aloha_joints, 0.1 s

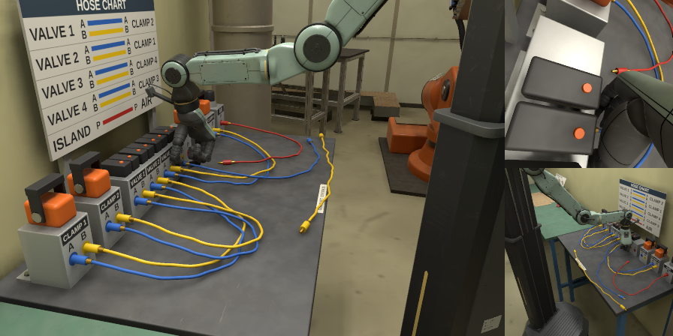R joints -56 31 54 -9 -92 112, 416 477 41, -28 35 -89, 48 -76 -45, 14, tips 22 32 128, 23 78 131, 7 53 89, -13 48 80. Torso joints 830. Base. Camera -587 653 462, 86 -32 -39, -35 -94 0
[-0.973, 0.543, 0.946, -0.151, -1.599, 1.960, 0.12, 0.022, 0.032, 0.128, 0.023, 0.078, 0.131, 0.007, 0.053, 0.089, -0.013, 0.048, 0.080, 0.830, 0.000, 0.000, 0.000]

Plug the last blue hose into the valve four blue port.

[-0.968, 0.505, 1.066, -0.164, -1.681, 1.924, 0.15, 0.028, 0.028, 0.129, 0.023, 0.078, 0.131, 0.007, 0.053, 0.089, -0.013, 0.048, 0.079, 0.830, 0.000, 0.000, 0.000]
